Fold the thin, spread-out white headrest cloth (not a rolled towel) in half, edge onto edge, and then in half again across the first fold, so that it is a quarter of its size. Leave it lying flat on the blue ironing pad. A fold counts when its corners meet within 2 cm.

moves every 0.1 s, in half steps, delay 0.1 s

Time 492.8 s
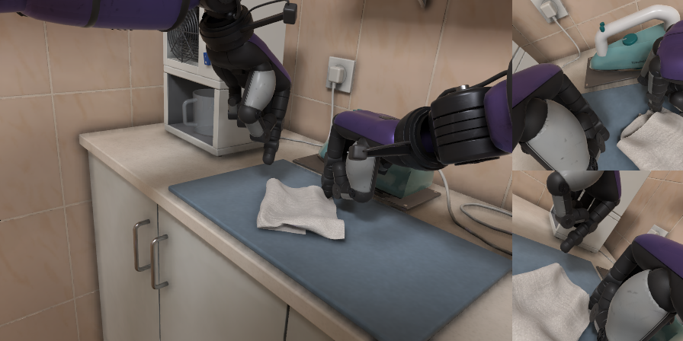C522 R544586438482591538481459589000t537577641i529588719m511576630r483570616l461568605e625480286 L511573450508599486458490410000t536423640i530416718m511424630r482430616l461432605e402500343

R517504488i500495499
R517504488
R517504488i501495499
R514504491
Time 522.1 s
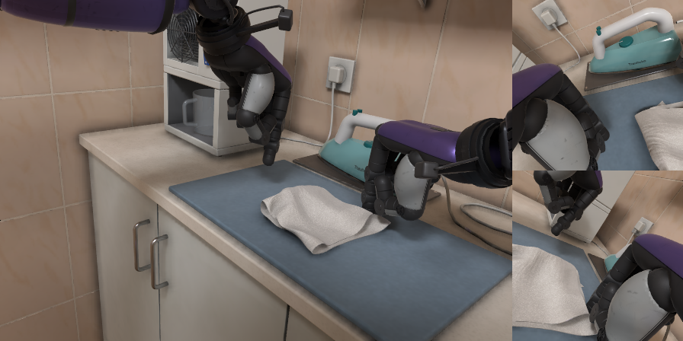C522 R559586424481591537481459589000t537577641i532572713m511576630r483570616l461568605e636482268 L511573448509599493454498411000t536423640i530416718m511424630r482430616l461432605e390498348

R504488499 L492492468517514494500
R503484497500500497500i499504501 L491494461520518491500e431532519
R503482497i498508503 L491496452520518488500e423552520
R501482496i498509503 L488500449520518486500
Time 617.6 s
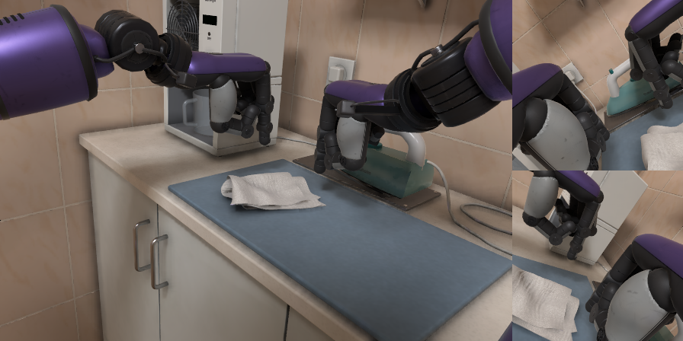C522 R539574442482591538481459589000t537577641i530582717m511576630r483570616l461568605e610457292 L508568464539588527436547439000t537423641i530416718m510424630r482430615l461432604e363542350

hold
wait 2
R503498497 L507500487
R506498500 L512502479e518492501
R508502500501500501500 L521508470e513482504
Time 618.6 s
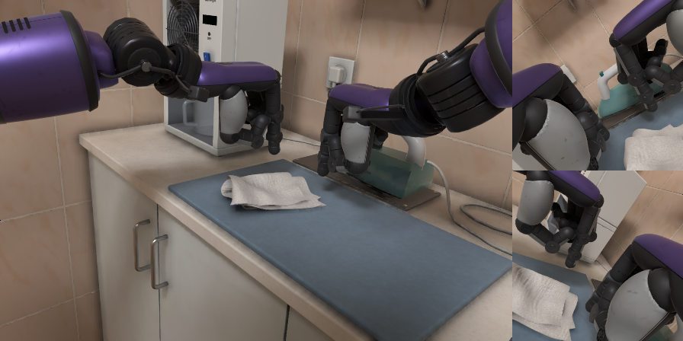C522 R541576443481591538481459589000t537577641i530582717m511576630r483570616l461568605e612459292 L514572458539588528437548439000t537423641i530416718m510424630r482430615l461432604e361538351

R507522496 L514530474e513486501
R503528494 L511530480e516488501
R497534492 L505532486e520498500
R493524490 L501532490
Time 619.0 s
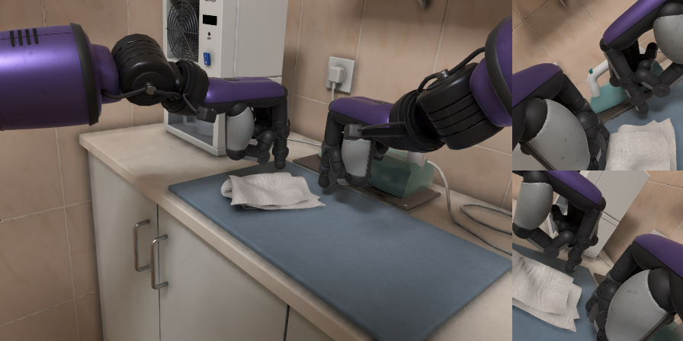C522 R542582442482591538481459589000t537577641i530582717m511576630r483570616l461568605e614464292 L517578454539588528436547439000t537423641i530416718m510424630r482430615l461432604e360535352

R490514487 L500530492
R487502487 L500520492
R489500489 L501512493
R493498493 L500506494
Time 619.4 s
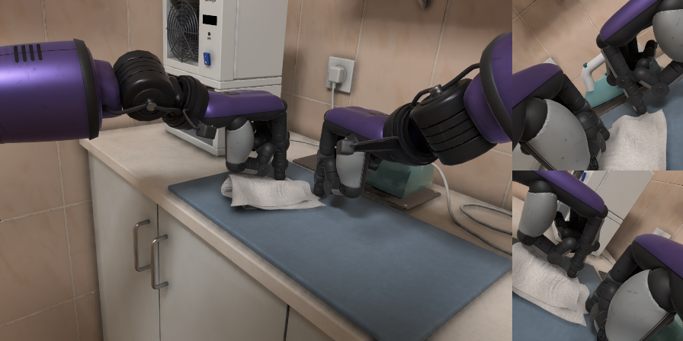C522 R539585440481590538481458589000t537577641i530582717m511576630r483570616l461568605e615467293 L517584453539588527436547439000t537423641i530416718m510424630r482430615l461432604e360538352

hold
R500498497 L500500494
Li499500500
hold
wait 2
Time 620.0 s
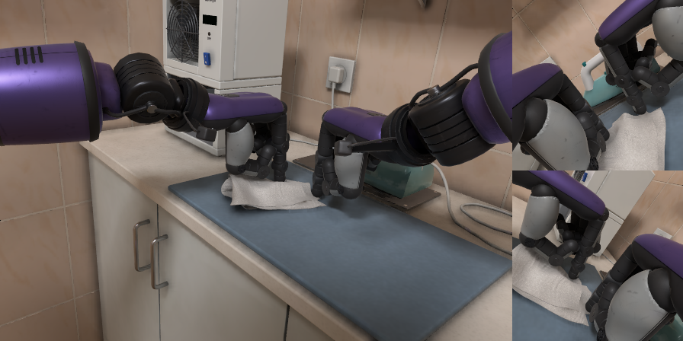C522 R539586440481591538481459589000t537577641i530582717m511576630r483570616l461568605e615467293 L517585453539588527436547439000t537423641i530416718m510424630r482430615l461432604e361538352

hold
L500500494
hold
Li500501500
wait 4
R500500497 Li499499500
R500502497
R500504497
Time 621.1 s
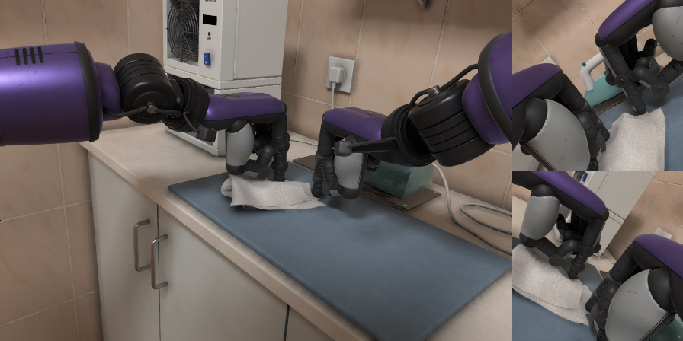C522 R539586440481591538481459589000t537577641i530582717m511576630r483570616l461568605e615467293 L517585453539588527436547439000t537423641i530417718m510424630r482430615l461432604e361538352

R500504497i500502501
R500504497i500503501 Li499498501
L499500496
Ri499503501 Li500501500
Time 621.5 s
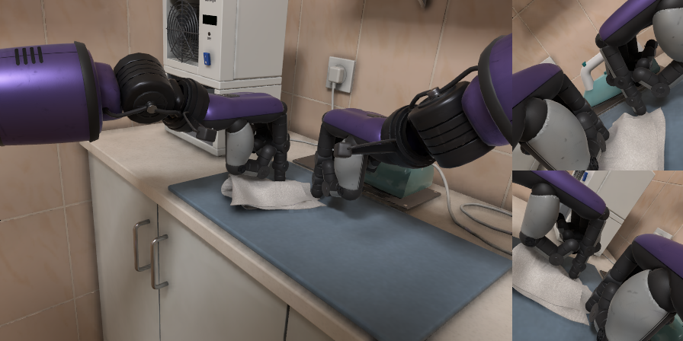C522 R539586440481590538481458589000t537577641i531583718m511576630r483570616l461568605e615468293 L517585453539588527436547439000t537423641i530414718m510424630r482430615l461432604e361538352

hold
hold
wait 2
R501504496
R506504491
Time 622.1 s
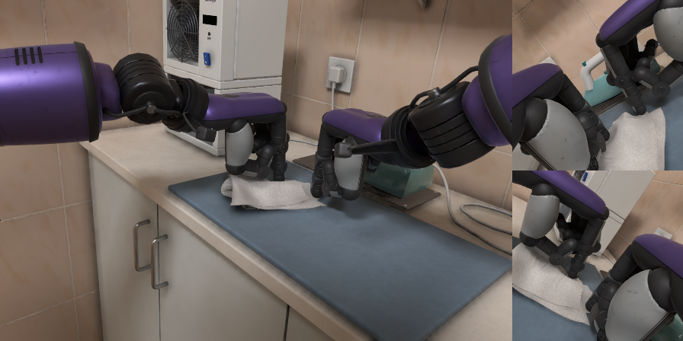C522 R539586440481590538481458589000t537577641i530584718m511576630r483570616l461568605e615468293 L517585453539588527436547439000t537423641i530417718m510424630r482430615l461432604e361538352

R508502486
R510502484
R511502483
R510502484i500498499
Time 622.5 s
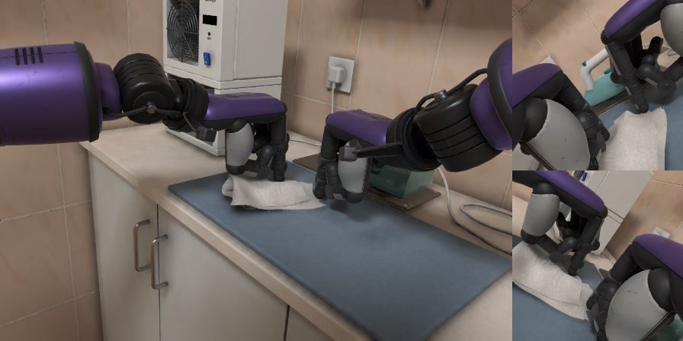C522 R540586437481590539481458589000t537577641i529587719m511576630r483570616l461568605e617468291 L517585453539588527436547439000t537423641i530417718m510424630r482430615l461432604e361538352

R510504484i500497499
R511504483i500496499
R508502486
Ri501494498
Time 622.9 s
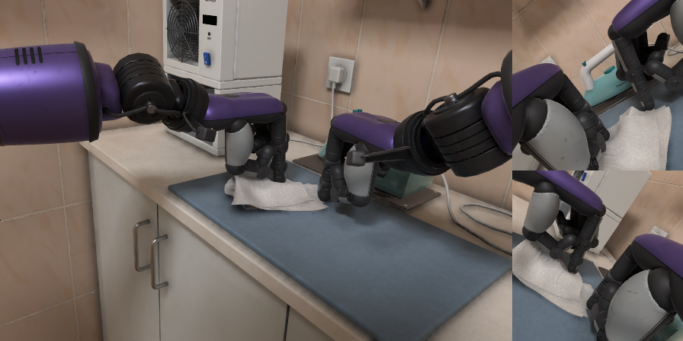C522 R542586435481590539481458589000t537577641i529587719m511576630r483570616l461568605e620469288 L517585453539588527436547439000t537423641i530417718m510424630r482430615l461432604e361538352

R501504496i500496499
hold
Ri500498499
hold
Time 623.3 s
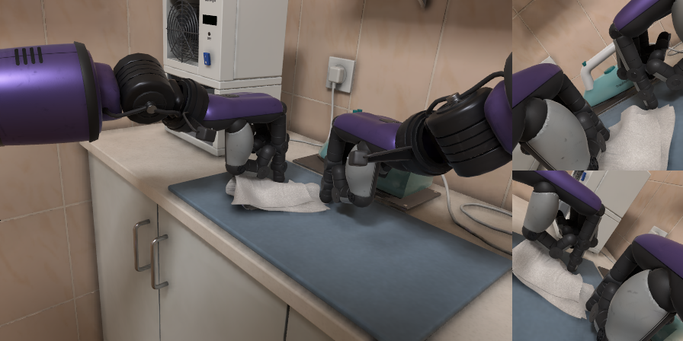C522 R543586434481590539481458589000t537577641i530585718m511576630r483570616l461568605e620469288 L517585453539588527436547439000t537423641i530417718m510424630r482430615l461432604e361538352

Ri501495498
Ri500498500
R500502494 L499492496
R500500494i500499500 L499482499
R500496494 L500474500
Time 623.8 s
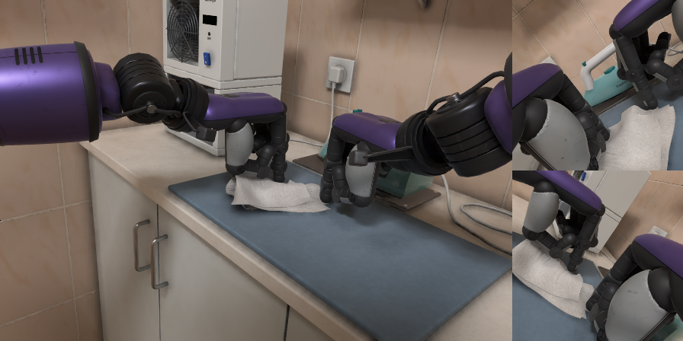C522 R543586434481590539481458589000t537577641i530585718m511576630r483570616l461568605e620469288 L517584453539588527436547439000t537423641i530417718m510424630r482430615l461432604e360538352

R500494497i501496498 L506470500
R499494499 L517476494
R499494499i500499500 L528484491
R499494499i500498500 L534492488
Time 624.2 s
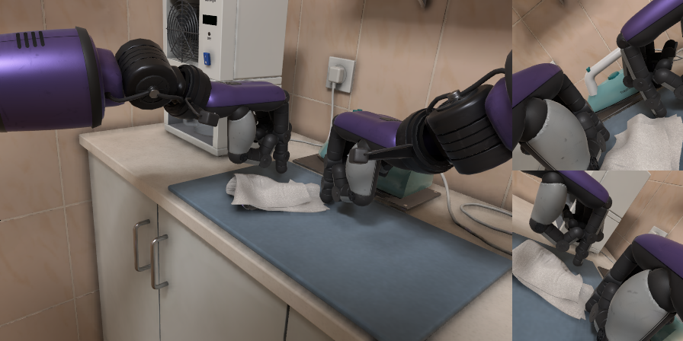C522 R543586434481590538481458589000t537577641i531581716m511576630r483570616l461568605e620468287 L519579454539588527436547439000t537423641i530417718m510424630r482430615l461432604e362534352

R499494499i500499500 L534494485e548492494
R497494500i500502501 L531496483e542480497
R497494500 L531498480e540476497
R499498501 L527502481e535480495
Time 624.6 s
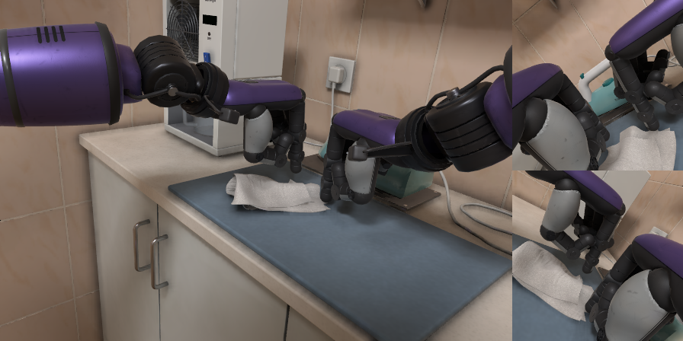C522 R542585434481590538481458589000t537577641i531581717m511576630r483570616l461568605e619467288 L526578452538588526436546439000t537423641i530417718m510424630r482430615l461432604e369530352

R497498503 L521508478e532492495
R496500504 L515510481e528504494
R494498503 L510510484
R497498500500500500500 L504508487
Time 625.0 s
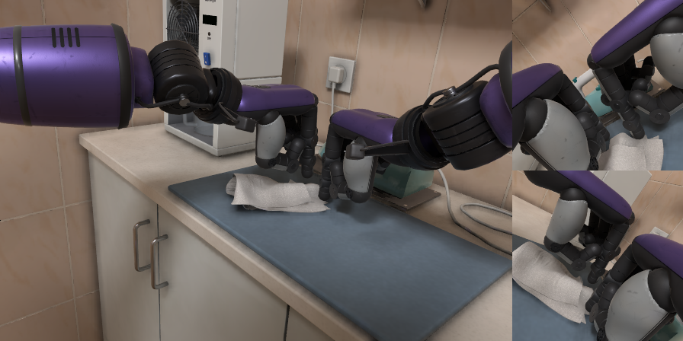C522 R541585436481591538481459589000t537577641i531582717m511576630r483570616l461568605e618467289 L531579449539588527436547439000t537423641i530417718m510424630r482430615l461432604e372527352

hold
hold
hold
hold
hold
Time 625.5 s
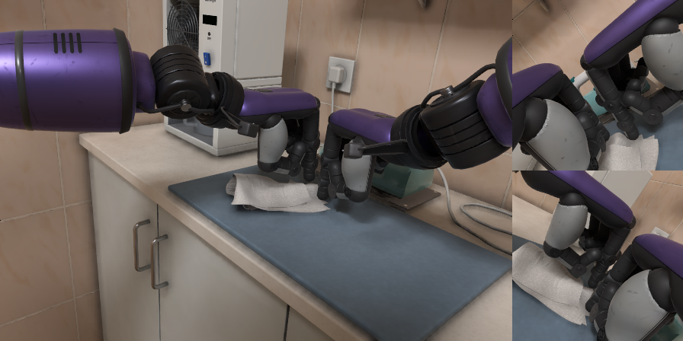C522 R541585436481591538481459589000t537577641i531582717m511576630r483570616l461568605e618467289 L532581448539588527436547439000t537423641i530417718m510424630r482430615l461432604e372528352

L497502494
hold
L497500494
hold
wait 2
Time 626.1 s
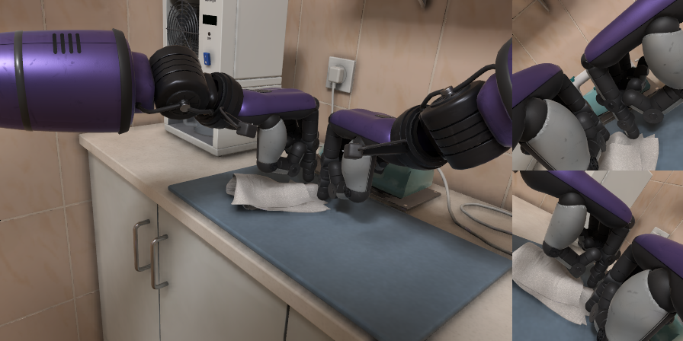C522 R541585436481591538481459589000t537577641i531582717m511576630r483570616l461568605e618467289 L532581448539588527436547439000t537423641i530417718m510424630r482430615l461432604e372528352

R500502497
R500504497
R500506497
R500506497i499502501
hold
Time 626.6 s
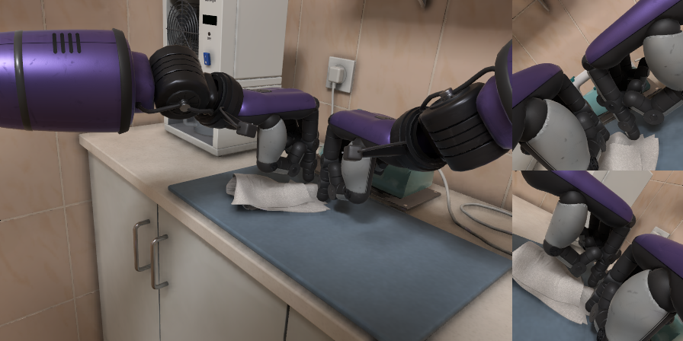C522 R541586436481591538481459589000t537577641i531582717m511576630r483570616l461568605e618468289 L532581448539588527436547439000t537423641i530417718m510424630r482430615l461432604e372528352

Ri499502501
Ri499502501
hold
R501506499
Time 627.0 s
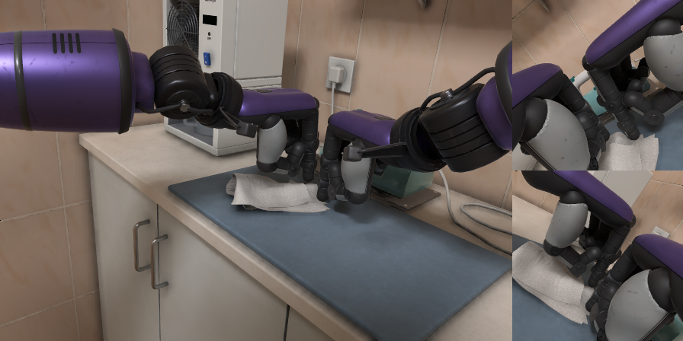C522 R541586436481591538481459589000t537577641i530583718m511576630r483570616l461568605e618468289 L532581448539588527436547439000t537423641i530417718m510424630r482430615l461432604e372528352

hold
Ri499503501
hold
L500502494
L500506494
L501512496
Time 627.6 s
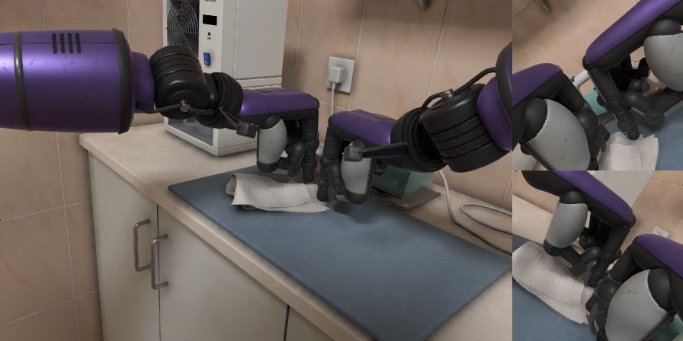C522 R541586436481591538481459589000t537577641i530583718m511576630r483570616l461568605e618468289 L532581448539588527436547439000t537423641i530417718m510424630r482430615l461432604e372528352

L500516497
Ri499503501 L500516494
L500514494
L500510494
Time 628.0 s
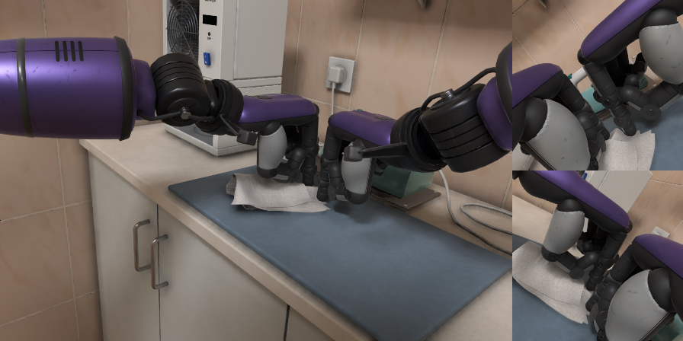C522 R541586436481591538481459589000t537577641i530583718m511576630r483570616l461568605e618468289 L532584448539588527436547439000t537423641i530417718m510424630r482430615l461432604e373529352

hold
Ri499504501
hold
hold
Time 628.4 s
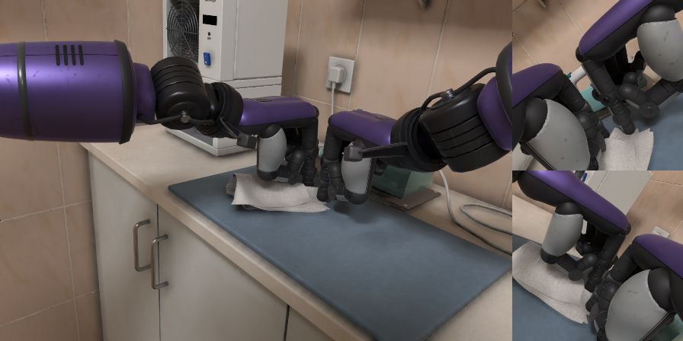C522 R541586436481591538481459589000t537577641i530583718m511576630r483570616l461568605e618468289 L532585448539588527436547439000t537423641i530417718m510424630r482430615l461432604e373530351

hold
Li500498501
Ri499506502 L499502496
L499504496
hold
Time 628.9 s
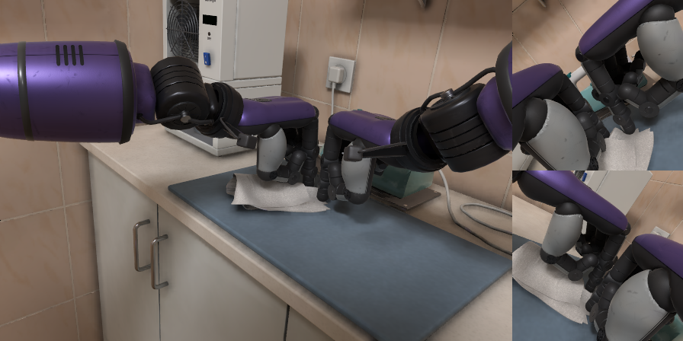C522 R541586436481591538481459589000t537577641i530583718m511576630r483570616l461568605e618468289 L532585449539588527436547439000t537423641i530416718m510424630r482430615l461432604e373530351

hold
L500504494
Li499500500
hold
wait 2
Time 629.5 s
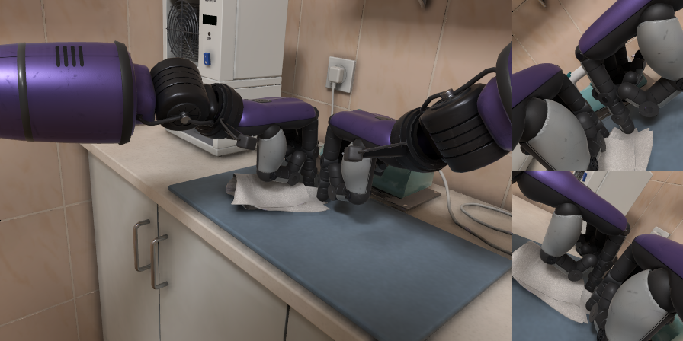C522 R541586436481591538481459589000t537577641i530584718m511576630r483570616l461568605e618468289 L532585448539588527436547439000t537423641i530416718m510424630r482430615l461432604e373531351

hold
L499504496
hold
hold
Li500501500
hold
hold
Ri499504501 L500506494
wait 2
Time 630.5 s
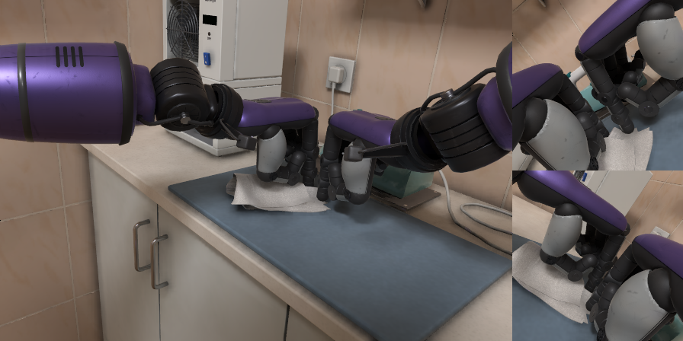C522 R541586436481591538481459589000t537577641i530585718m511576630r483570616l461568605e618468289 L532585448539588527436547439000t537423641i530416718m510424630r482430615l461432604e373531351

Ri499503501
R501506499 L497504497
Ri499502500 L496504501
L493506504
Ri500500499 L490506507
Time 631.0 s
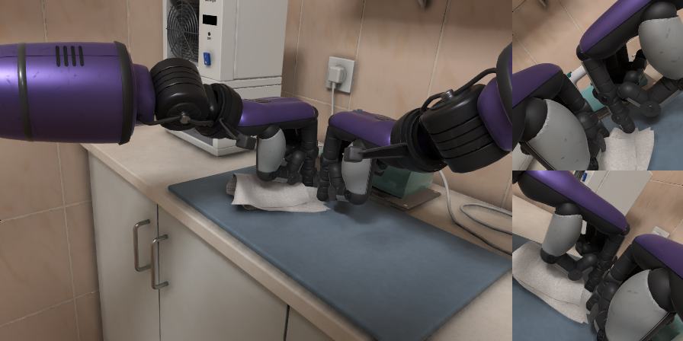C522 R541586436481590538481459589000t537577641i530585718m511576630r483570616l461568605e618468289 L532585449539588527436547439000t537423641i530416718m510424630r482430615l461432604e373531351

Ri500498499 L487506507
R500506500i500496499 L487506507
R501508499i501494498 L489506506
Ri501492498 L489506506i500500499
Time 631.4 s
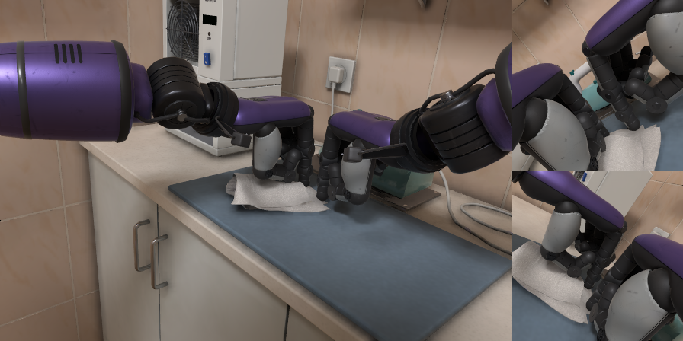C522 R541586436481590538481458589000t537577641i530584717m511576630r483570616l461568605e618469289 L530585451539588527436547439000t537423641i530416718m510424630r482430615l461432604e372530352

Ri500496499 L490506504i500501499
Ri502491496 Li500502499
R501508496i502491496 Li499496501
Ri502489495 Li499498500
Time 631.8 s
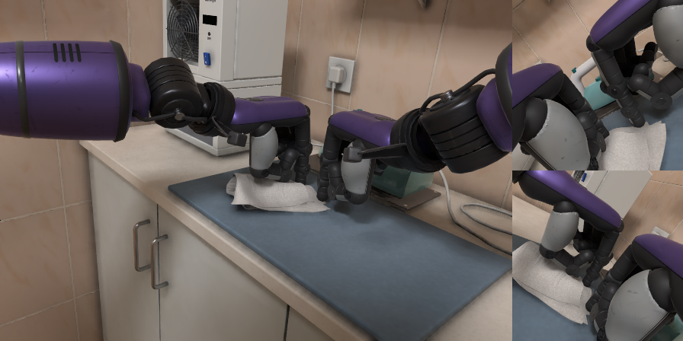C522 R541586436481590539481458589000t537577641i531582717m511576630r483570616l461568605e619469289 L529586453539588527436547439000t537423641i530416717m510424630r482430615l461432604e372529352

Ri502485494 Li499500500
Ri503484494 Li502510497
Ri503484494 Li502512496
Ri502490495 Li501507497
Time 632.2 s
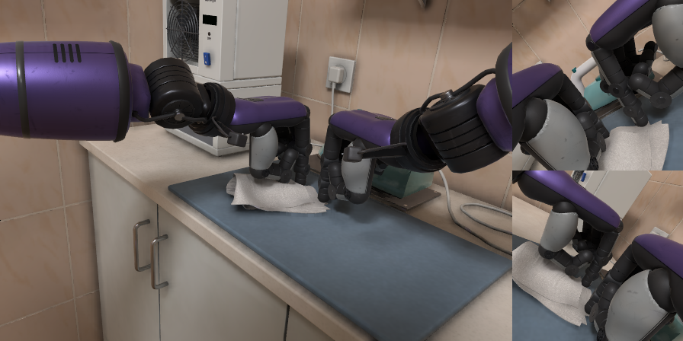C522 R541586436481590539481458589000t537577641i532576715m511576630r483570616l461568605e619469289 L529586453539588527436547439000t537423641i531419717m510424630r482430615l461432604e372529352

Ri501490495 Li501508497
Li501507497
R500508494i500494497 Li501508497
Li501506497
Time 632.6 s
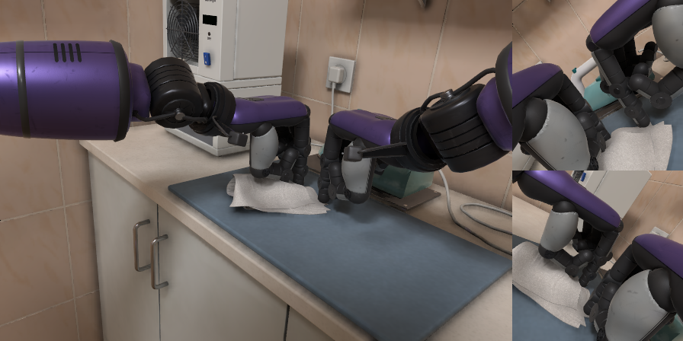C522 R541586436481590539481458589000t537577641i533574714m511576630r483570616l461568605e618469289 L529586453539588527436547439000t537423641i532426714m510424630r482430615l461432604e372529352

Ri500495498
R500508494i501493497
Ri501494497 Li500502499
Ri500495498
R501504496 L498498493
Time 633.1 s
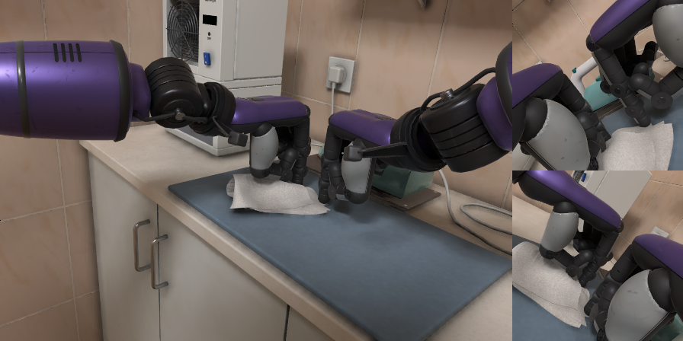C522 R541586436481590538481458589000t537577641i532573714m511576630r483570616l461568605e618469289 L529586453539588527436547439000t537423641i532429713m510424630r482430615l461432604e372529352

R501500496i500497498 L498492493
R501494499i500497498 L500484492i500501500
R503486500i499499499 L501480490i498492504
R506480500i498505502 L505482483i498488505
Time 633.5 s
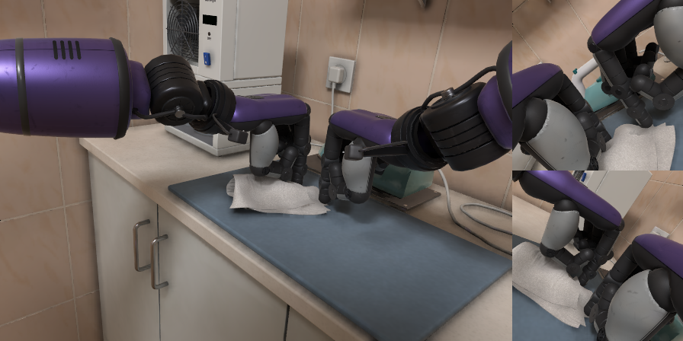C522 R541585436481591538481459589000t537576641i532571713m511576630r483570616l461568605e618468289 L529584453539588527436547439000t537423641i532429712m510424630r482430615l461432604e371528352

R510482501i498509504 L508490474500498500500i498491504
R513488504i498510504 L511500472
R516490507 L510508476i500498501
R517490508i499504501 L507510482i500499500
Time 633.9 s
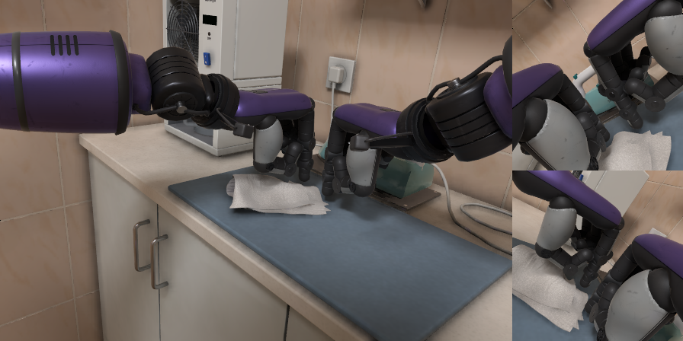C522 R543583437481591538481459589000t537577641i531580717m511576630r483570616l461568605e618466288 L530582450539588528437547438000t537423641i530418717m510424630r482430615l461432604e371528352

R516492504 L504510484
R508496500i500500501 L501508490i500499500
R504498499i500500501 Li500499501
Ri500499500
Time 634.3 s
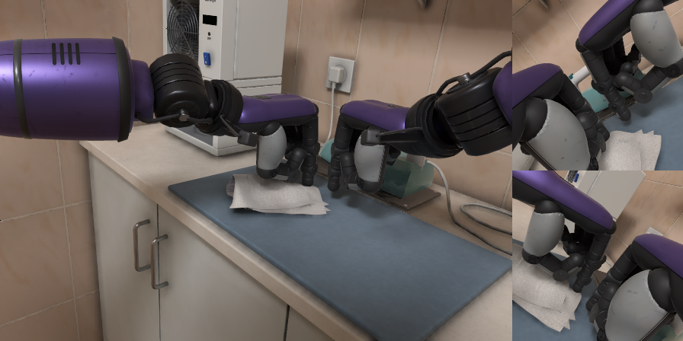C522 R546581438481591538481459589000t537577641i530584718m511576630r483570616l461568605e619466287 L532583448539588528437547439000t537423641i530417717m510424630r482430615l461432604e372530352

R499496499 L498500493i500501500
hold
hold
R500500492
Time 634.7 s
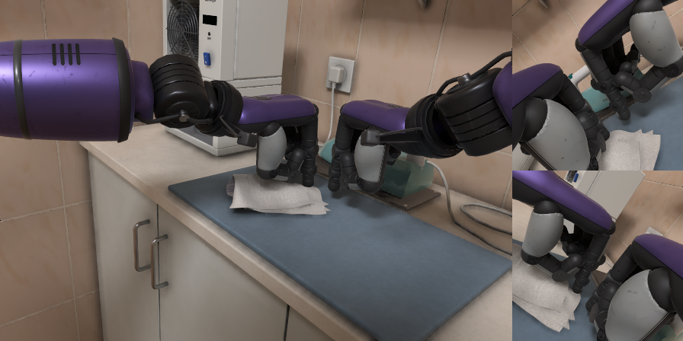C522 R546581438481591538481459589000t537577641i530583718m511576630r483570616l461568605e619466287 L532584448539588528437547439000t537423641i530416718m510424630r482430615l461432604e371530352

R500504486
R498506482
R494506480 L501500493
R491508480 L500502494
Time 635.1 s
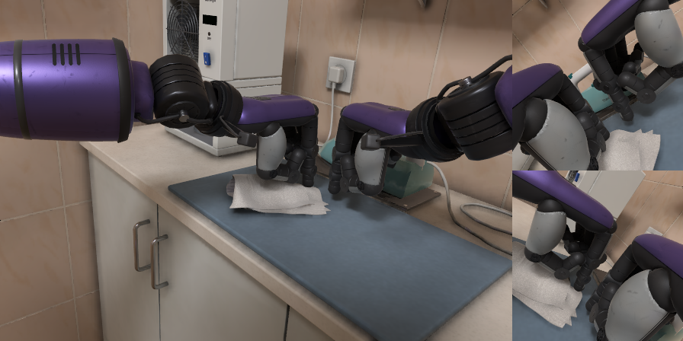C522 R546582436481591538481459589000t537577641i530583718m511576630r483570616l461568605e620467286 L532584447539588528437547439000t537423641i530416718m510424630r482430615l461432604e372530352

R490508482 L498504493
R488508483 L498504493
R490504487 L498504493
R491502492 L501502493
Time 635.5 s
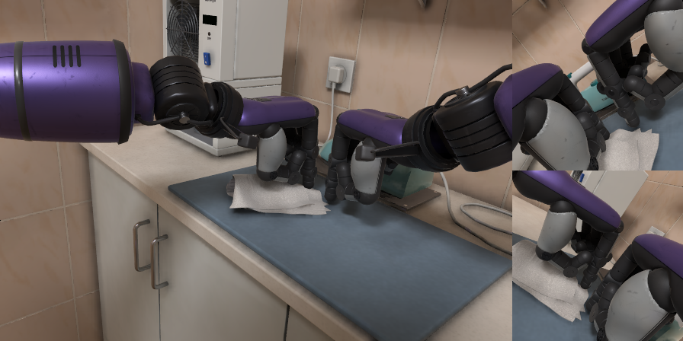C522 R544585433481590538481458589000t537577641i530583718m511576630r483570616l461568605e621468285 L532584447539588528437547439000t537423641i530416718m510424630r482430615l461432604e372531352

R493502493
R496500493 L498502493
hold
hold
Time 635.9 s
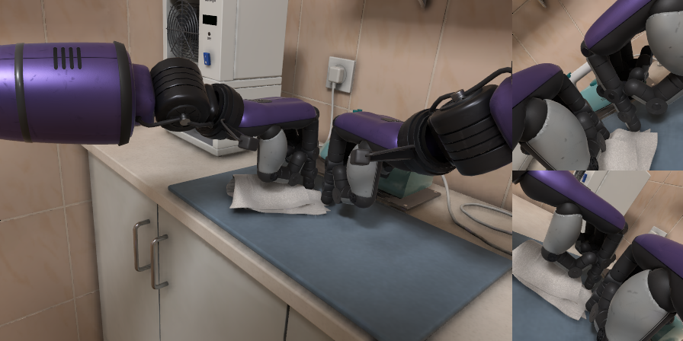C522 R542585432481591538481459589000t537577641i530583718m511576630r483570616l461568605e621468286 L532585447539588528437547439000t537423641i530416718m510424630r482430615l461432604e372531351

L500500494
hold
hold
R500502497
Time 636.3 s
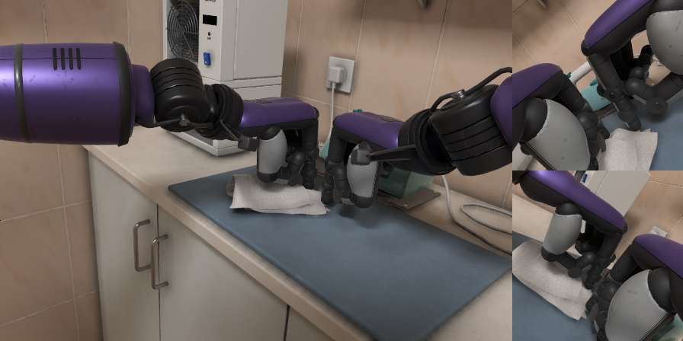C522 R542585431481591538481459589000t537577641i530583718m511576630r483570616l461568605e621468286 L532585447539588528437547439000t537423641i530416718m510424630r482430615l461432604e372531351

R500504497
R501506499
Ri500501500
R500504497
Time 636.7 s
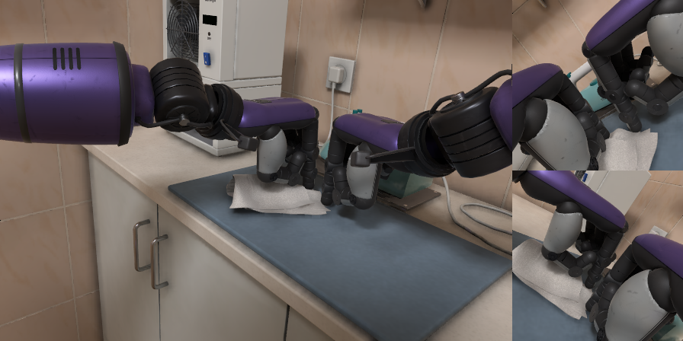C522 R542586432481591538481459589000t537577641i530583718m511576630r483570616l461568605e621469286 L532585447539588528437547439000t537423641i530416718m510424630r482430615l461432604e372531351

R500506497
Ri499503501
Ri499504501
Li499501500
Ri499504501
Ri499505502
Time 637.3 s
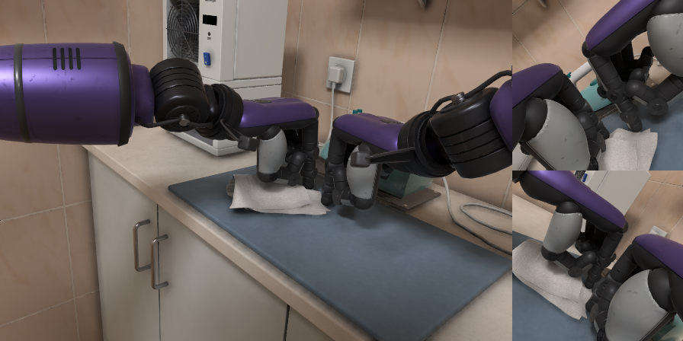C522 R542586432481590538481458589000t537577641i530582717m511576630r483570616l461568605e621469286 L532585447539588528437547439000t537423641i530416718m510424630r482430615l461432604e372531351

Ri499506502
hold
R500506497
L499502496
hold
L500504494
hold
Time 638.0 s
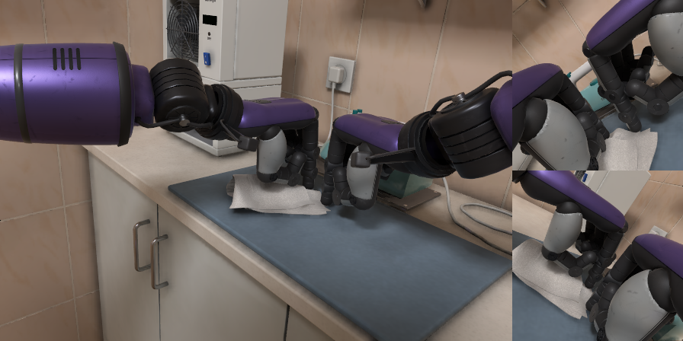C522 R542586431481590538481459589000t537577641i530584718m511576630r483570616l461568605e621469286 L532585447539588528437547439000t537423641i530416718m510424630r482430615l461432604e372531351

R501508499 L499504496i500501499
L499506496
Ri499503501 Li500503499
Li500504499
Li501506498
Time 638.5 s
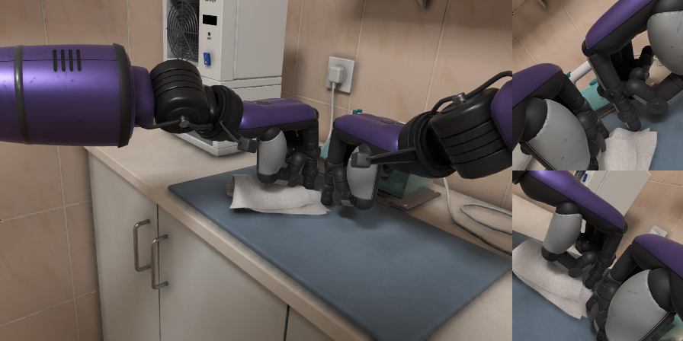C522 R542586431481590538481458589000t537577641i530584718m511576630r483570616l461568605e621469286 L532585447539588528437547439000t537423641i530415718m510424630r482430615l461432604e372531351

Ri500502501 Li501507497
Li501509497
hold
Li501508497
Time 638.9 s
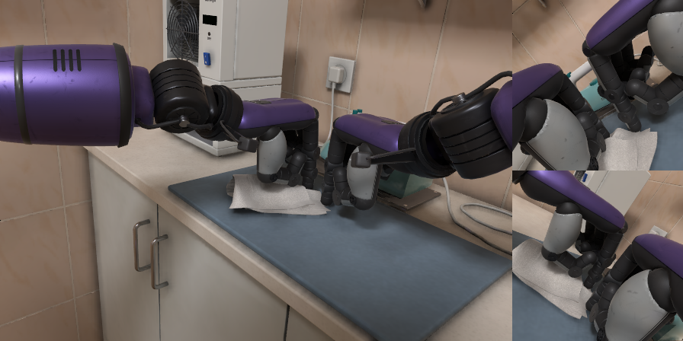C522 R542586431481590538481458589000t537577641i530584718m511576630r483570616l461568605e621469286 L532585447539588528437547439000t537423641i530418717m510424630r482430615l461432604e372531351

Li501506497
L496506499
L493506502
Ri499502500 L489506503
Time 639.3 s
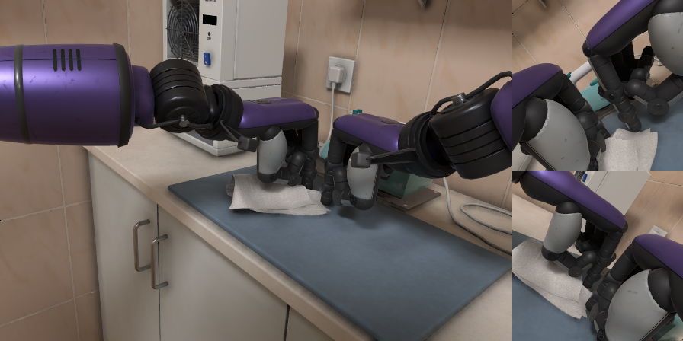C522 R542586431481590538481458589000t537577641i530584718m511576630r483570616l461568605e622469286 L532585447539588528437547439000t537423641i531422716m510424630r482430615l461432604e372531351

L487506504i500504498
Ri499501500 L489506506i501505498
R500506497i498507502 L492506506i501505498
L490506504i501505498
